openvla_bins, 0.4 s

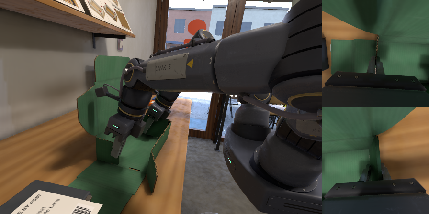R -57 83 676, -50 79 37, 29 -25 92, 29. L -121 122 466, -36 87 34, 30 -24 92, 2. Base. Camera 1125, 9 -96 -28

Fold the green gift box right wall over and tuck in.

129 127 133 129 127 131 0 129 128 128 128 128 128 0 128 128 128
